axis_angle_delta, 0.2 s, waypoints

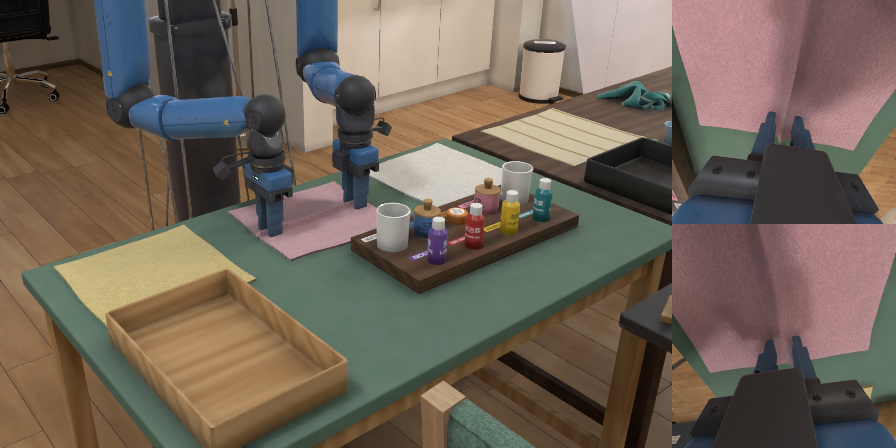R 342 -91 776, 0 0 -100, 100 -1 0, 25. L 345 112 776, 0 0 -100, -100 1 0, 25. Base. Camera 1490 -761 1458, -72 52 -46, 59 81 -1

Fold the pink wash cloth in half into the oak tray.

right position: 0.0 0.0 -0.3; rotation: 0.18 0.98 0.03 0.2; gripper: 2.2
left position: 0.0 0.1 -0.3; rotation: 0.45 -0.86 -0.26 0.1; gripper: 2.2
base: 0.0 0.0 0.0
